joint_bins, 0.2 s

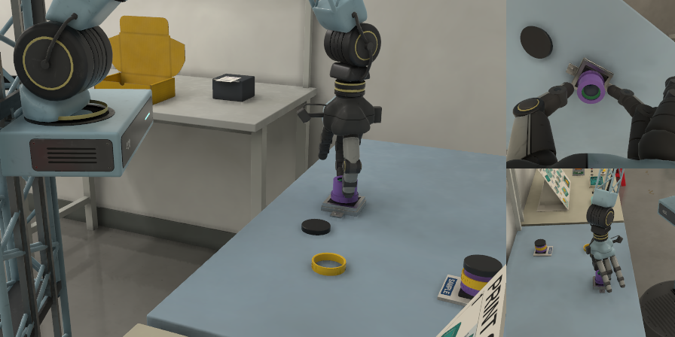R joints 9 32 22 123 -24 28 -60, 586 89 64, 0 0 -100, -3 100 0, 61, tips 0 -43 175, 30 124 157, 0 41 178, -30 125 157. Torso joints 484. Camera 402 -1129 507, 0 94 -33, 100 1 1

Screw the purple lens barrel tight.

146 132 149 128 107 134 66 95 128 131 128 128 128 128 128 125 128 128 128 128 128
